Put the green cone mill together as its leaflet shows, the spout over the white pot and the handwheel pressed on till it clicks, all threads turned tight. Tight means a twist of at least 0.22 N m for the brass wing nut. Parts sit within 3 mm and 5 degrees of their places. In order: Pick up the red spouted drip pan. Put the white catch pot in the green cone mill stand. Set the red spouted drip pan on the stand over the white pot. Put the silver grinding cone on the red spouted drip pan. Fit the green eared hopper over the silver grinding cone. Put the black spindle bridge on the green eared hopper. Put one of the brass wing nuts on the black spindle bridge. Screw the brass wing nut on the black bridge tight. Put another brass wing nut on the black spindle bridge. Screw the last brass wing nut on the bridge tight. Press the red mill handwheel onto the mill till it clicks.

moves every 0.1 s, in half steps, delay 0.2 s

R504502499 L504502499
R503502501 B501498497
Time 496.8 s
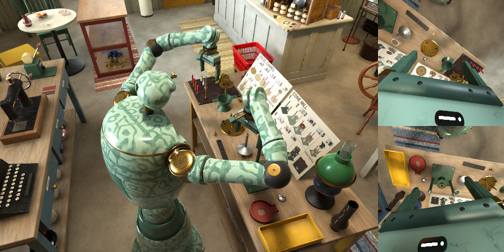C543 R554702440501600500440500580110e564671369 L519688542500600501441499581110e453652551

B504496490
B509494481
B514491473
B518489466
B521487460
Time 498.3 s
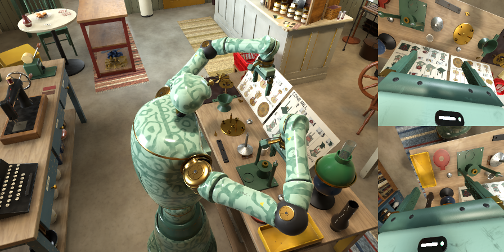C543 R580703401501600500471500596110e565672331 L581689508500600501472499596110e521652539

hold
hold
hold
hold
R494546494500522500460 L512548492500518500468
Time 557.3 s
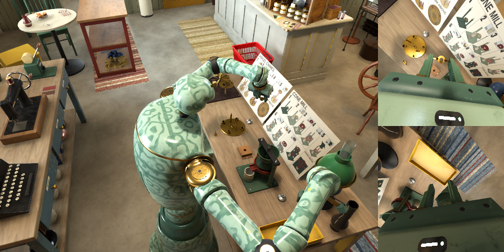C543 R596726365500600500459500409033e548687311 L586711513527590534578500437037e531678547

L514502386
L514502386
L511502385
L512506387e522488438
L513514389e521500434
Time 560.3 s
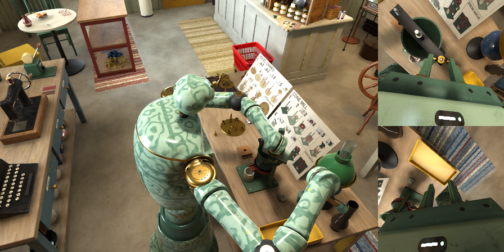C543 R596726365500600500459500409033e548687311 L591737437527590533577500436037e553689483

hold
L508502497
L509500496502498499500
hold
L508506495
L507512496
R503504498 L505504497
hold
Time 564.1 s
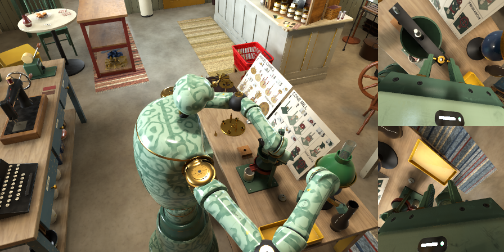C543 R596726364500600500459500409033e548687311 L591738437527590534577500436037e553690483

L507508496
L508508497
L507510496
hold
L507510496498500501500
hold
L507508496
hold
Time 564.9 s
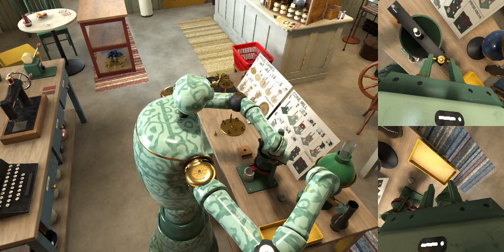C543 R596726365500600500459500409033e548687311 L591739437527590533577500436037e553690483

hold
R505504497 L505504497500500500500
hold
R503504498
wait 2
L507504496500500500511
hold
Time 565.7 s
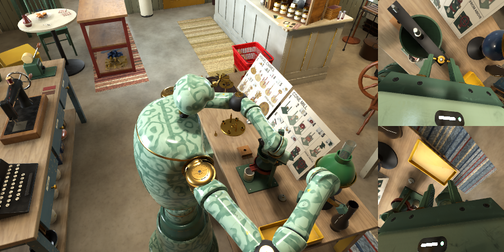C543 R596726364500600500459500409033e548687310 L591739437527590533577500436037e553690483

hold
hold
L508496497494500506500
L508480497483500514500
L508474497474500522500
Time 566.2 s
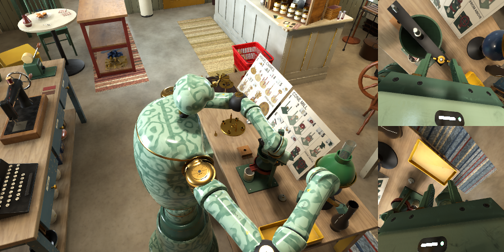C543 R596726364500600500459500409033e548687310 L591739437527590533577500436048e553690484

L508478497470500524500
L514490503470500524500
L524498515472500523500
L525502520478500517500
L517504511488500508500
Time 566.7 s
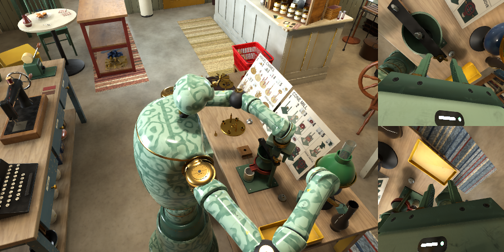C543 R596726364500600500459500409033e548687310 L592733438510599513577500436048e553691489

hold
hold
L507502496500500500460
L508504497500500500460
L508504497501500502467
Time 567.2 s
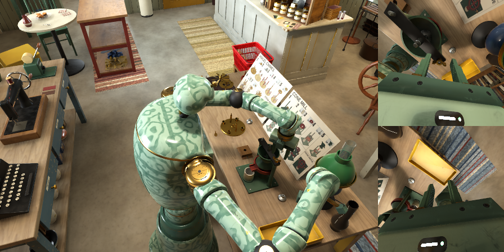C543 R596726364500600500459500409033e548687310 L594733440503600503577500436047e554693493

hold
L507508496498500501500
L509520499495500503500
L515524497493496504500
L520518490497490502500
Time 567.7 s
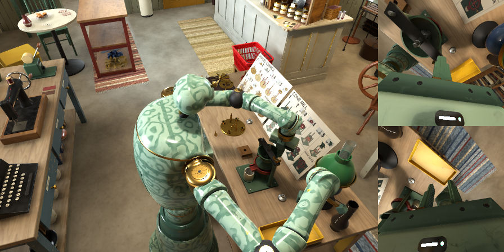C543 R596726364500600500459500409033e548687310 L594734441502600502577500436000e554694493

L519510474500486500500
L514504462500486500500
L503502460500486500500
L489502464500484500500
L476502470500484500500
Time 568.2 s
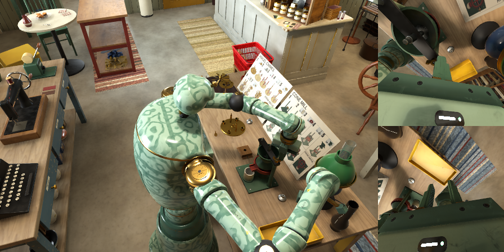C543 R596726364500600500459500409033e548687310 L596737437500600500582500443000e553695488

L467502486500486500500
L467502505498486501500
L473504520499486503500
L486504530499484503500
L501502535501484502500
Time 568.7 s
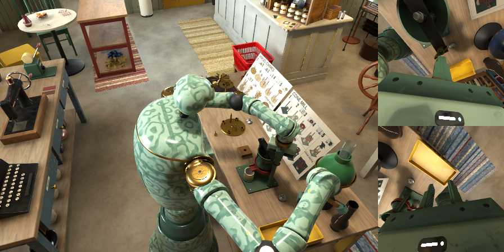C543 R596726364500600500459500409033e548687310 L588737433501600500590499456000e554693493

L517504534501484502500
L534504530501486502500
L543504518501486502500
L547504498500484500500
L547504484502484499500
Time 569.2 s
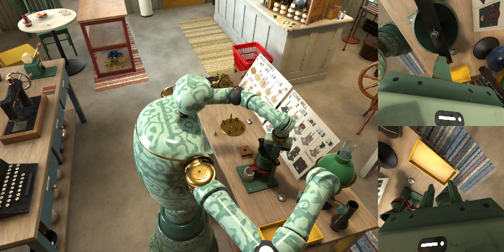C543 R596726364500600500459500409033e548687310 L590737442499600500595500468000e553693498

L538504470502486499500
L520504461502486499500
L503502457501484497500
L488502460499484498500
L475502469500486500500
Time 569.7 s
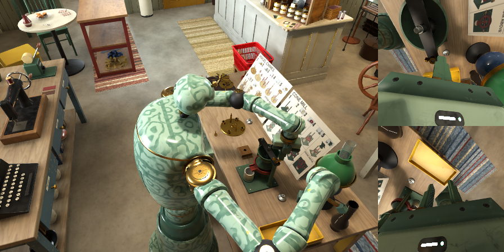C543 R596726365500600500460500409033e548687311 L596737437499600501598501482000e553691488

L470504486500486500500
L468502502498486501500e501498567
L473502518498484501500
L485502531499484503500
L501504535501486502500
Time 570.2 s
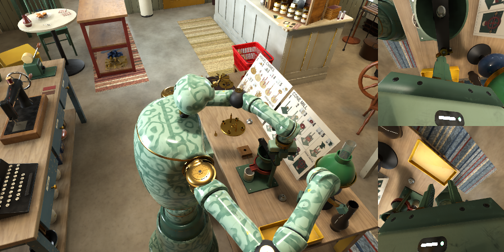C543 R596726364500600500459500409033e548687310 L589737433501600500600500494000e554691491

L517504537501486502500
L531504530501484502500
L543504515501484502500
L548504500503486501500
L549504487502484499500
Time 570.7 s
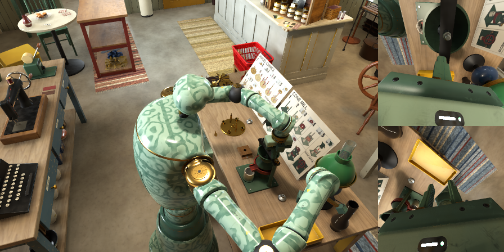C543 R596726364500600500459500409033e548687310 L589737441500600499600500508000e553690499

L535504470502484499500
L519502459502486499500
L504502455499486498500
L490504459499486498500
L477504472500486500500
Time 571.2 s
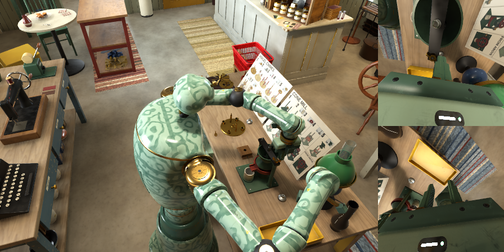C543 R596726364500600500460500409033e548687310 L596737437499600501597500522000e553689488

L468502488498484501500
L465502501498484501500
L473502518500486500500
L485504529501486502500
L500504536499486503500
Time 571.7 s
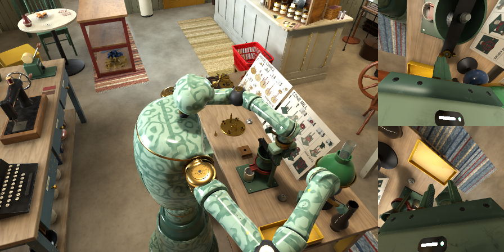C543 R596726364500600500459500409033e548687310 L589737433500600500594500535000e553687491

L517504537501484502500
L531504530501484502500
L544504516501484502500
L552504507502484499500
L543504486502488499500
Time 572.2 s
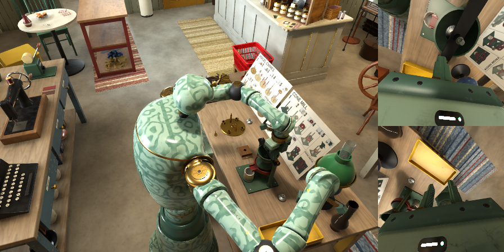C543 R596726364500600500459500409033e548687310 L588737440500600500589501546000e553686499

L533504466
L523502466
L516504477
hold
hold
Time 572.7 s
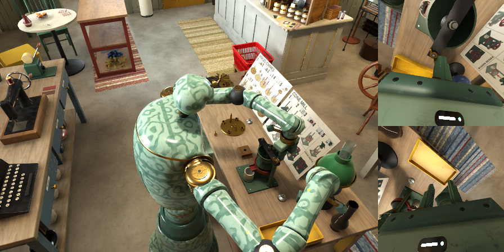C543 R596726364500600500459500409033e548687310 L596738438499600501584500554000e553687490

hold
L504488499
L499478503
L483480499
L471492493498500501540
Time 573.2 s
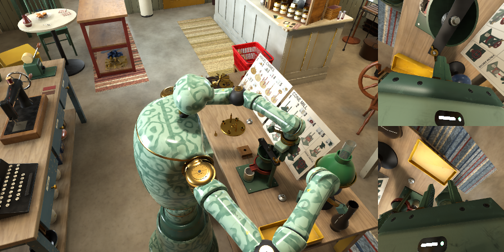C543 R596726364500600500459500409033e548687310 L597737437500600500584500554000e553686489

L480500492498500501540
L497504495500500500536
hold
L508506497
L507516496
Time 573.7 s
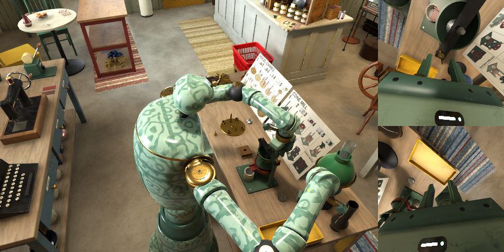C543 R596726364500600500459500409033e548687310 L591734437501600500584500554042e553684494

L507528496
L505530497
L506524498
hold
hold
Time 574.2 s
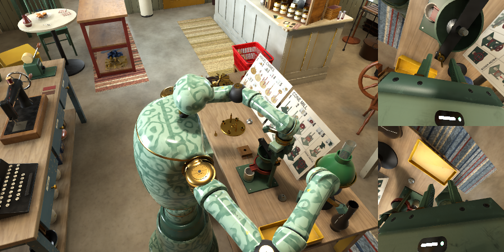C543 R596726364500600500459500409033e548687310 L591738437500600500584500554042e553687494

L507504496
L507504496500500500460
L507504496500500500460
L505502497500500500472
hold
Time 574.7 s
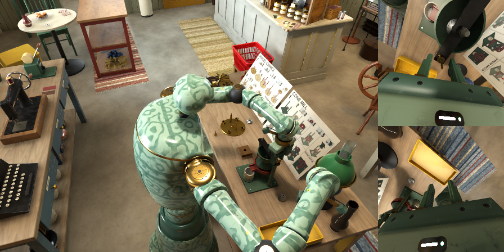C543 R596726364500600500459500409033e548687310 L591739437500600500584500554016e553687494

L506502498500510500500
L506502498500528500500
L506502498500542500500
L506502498500548500500
L506502498500548500500
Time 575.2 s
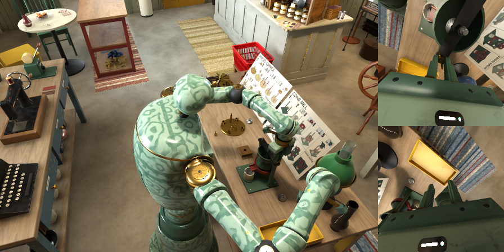C543 R596726364500600500459500409033e548687310 L591739437501600500589500546015e554688494

L506502498500548500500
L508502497500540500500
L508502497500528500500
L508502497500520500500
L508502497502518499500
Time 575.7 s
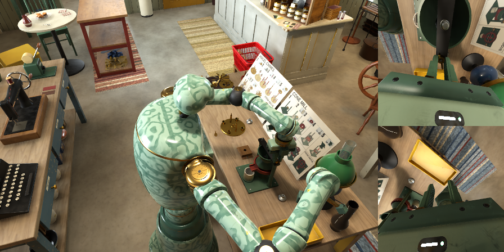C543 R596726364500600500459500409033e548687310 L591739437500600499600500507016e554691494

R503504498 L505504497500496500500
hold
hold
hold
hold
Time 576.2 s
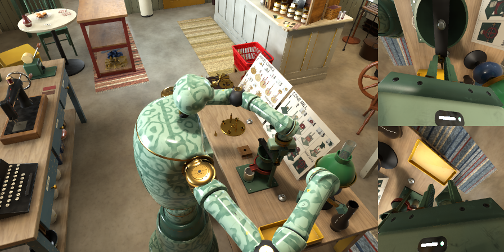C543 R596726364500600500459500409033e548687310 L591739437500600499600500502016e554691494

L505504497501500502512
hold
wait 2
L508496497
L508478497
L502456503
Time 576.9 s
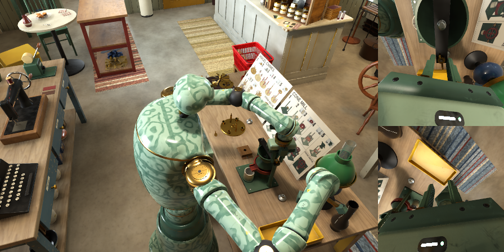C543 R596726364500600500459500409033e548687310 L591739437500600499600500502028e554691494

L488432522503502501500
L473422546507504500500
L457428566510506501500
L448446577510506501503
L442470586511506502500
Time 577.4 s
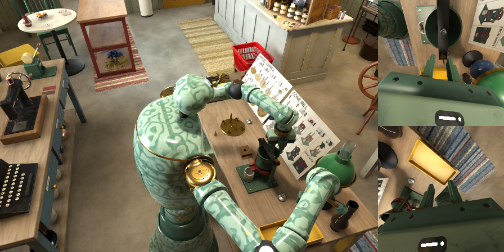C543 R596726364500600500459500409033e548687310 L588726442500600502600500501028e553681499

L439490593511506502500
L435498595511506502500
L435502595511504502500e443482614
L435502595511504502500e437488608
L435506595511506502500e430494605
